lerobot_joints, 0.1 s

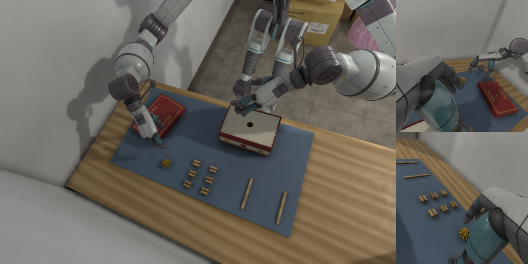R joints 60 35 -36 93 69 -72 -8, 746 -132 139, -14 17 -98, 72 70 2, 49, tips 22 11 153, 22 105 154, 8 54 93. L joints 31 56 -14 141 64 -61 65, 498 114 296, -8 -71 -70, -100 10 2, 91, tips 21 2 153, 30 -109 155, 6 -109 154. Torso joints 510. Base. Camera 930 300 965, -30 -34 -89, -55 83 -13
{"right_j1.pos": 60.0, "right_j2.pos": 35.4, "right_j3.pos": -36.5, "right_j4.pos": 92.9, "right_j5.pos": 69.4, "right_j6.pos": -72.1, "right_j7.pos": -7.5, "right_grip.pos": 41, "right_thumb_x.pos": 21.6, "right_thumb_y.pos": 10.6, "right_thumb_z.pos": 153.4, "right_index_x.pos": 21.5, "right_index_y.pos": 105.4, "right_index_z.pos": 154.5, "right_middle_x.pos": 8.4, "right_middle_y.pos": 54.2, "right_middle_z.pos": 92.9, "left_j1.pos": 31.0, "left_j2.pos": 56.1, "left_j3.pos": -13.8, "left_j4.pos": 141.2, "left_j5.pos": 64.0, "left_j6.pos": -60.6, "left_j7.pos": 65.2, "left_grip.pos": 76, "left_thumb_x.pos": 21.1, "left_thumb_y.pos": 2.1, "left_thumb_z.pos": 153.3, "left_index_x.pos": 29.7, "left_index_y.pos": -108.9, "left_index_z.pos": 154.6, "left_middle_x.pos": 5.9, "left_middle_y.pos": -109.5, "left_middle_z.pos": 154.1, "t1.pos": 510.1, "forward.pos": 0.0, "left.pos": 0.0, "turn_left.pos": 0.0}

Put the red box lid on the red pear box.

{"right_j1.pos": 63.5, "right_j2.pos": 34.4, "right_j3.pos": -35.5, "right_j4.pos": 79.5, "right_j5.pos": 78.1, "right_j6.pos": -75.1, "right_j7.pos": -23.5, "right_grip.pos": 41, "right_thumb_x.pos": 21.6, "right_thumb_y.pos": 10.5, "right_thumb_z.pos": 153.4, "right_index_x.pos": 21.4, "right_index_y.pos": 105.2, "right_index_z.pos": 154.4, "right_middle_x.pos": 8.4, "right_middle_y.pos": 54.3, "right_middle_z.pos": 92.5, "left_j1.pos": 37.3, "left_j2.pos": 48.0, "left_j3.pos": -23.5, "left_j4.pos": 140.1, "left_j5.pos": 55.9, "left_j6.pos": -63.8, "left_j7.pos": 65.0, "left_grip.pos": 66, "left_thumb_x.pos": 21.1, "left_thumb_y.pos": -7.9, "left_thumb_z.pos": 153.3, "left_index_x.pos": 29.7, "left_index_y.pos": -106.3, "left_index_z.pos": 154.6, "left_middle_x.pos": 5.9, "left_middle_y.pos": -105.7, "left_middle_z.pos": 154.1, "t1.pos": 510.1, "forward.pos": 0.0, "left.pos": -0.1, "turn_left.pos": 0.0}
